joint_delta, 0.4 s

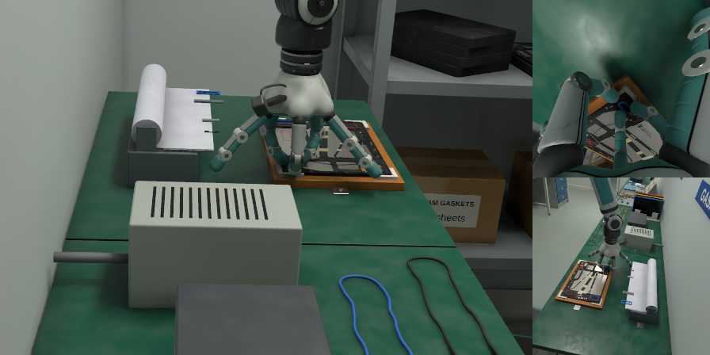R joints -32 68 90 0 23 117, 513 288 21, 0 0 -100, 9 -100 0, 25, tips 0 -19 131, 111 -36 129, 14 16 131, -14 16 131, -115 -38 127. Torso joints 866. Base. Camera 503 1506 488, 4 -93 -37, -100 -6 6

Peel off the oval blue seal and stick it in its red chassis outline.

R499505496499500498498t500499500i500500500m497499499r502500500l500500500 B500500500
